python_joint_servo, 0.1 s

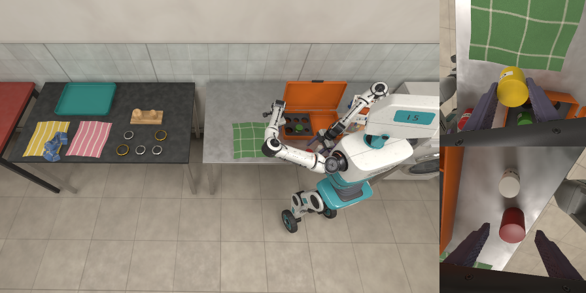R joints 106 3 -116 121 78 -44 37, 267 96 78, 2 34 -94, -100 8 0, 85. L joints 115 59 -116 101 108 -79 -54, 459 293 176, 0 -14 -99, 100 -2 0, 50. Torso joints 387. Base. Camera -265 929 1530, 46 -15 -87, -32 -95 -1
right.servo_j([1.847, 0.050, -2.021, 2.116, 1.361, -0.764, 0.647])
right.gripper.move(0.085)
left.servo_j([2.012, 1.032, -2.017, 1.757, 1.888, -1.387, -0.937])
left.gripper.move(0.050)
torso.move(0.387)
base.move(0.000, 0.000, 0.000)

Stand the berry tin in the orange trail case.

right.servo_j([1.799, 0.000, -2.069, 2.064, 1.295, -0.735, 0.681])
right.gripper.move(0.074)
left.servo_j([2.011, 1.032, -2.018, 1.758, 1.888, -1.386, -0.937])
left.gripper.move(0.043)
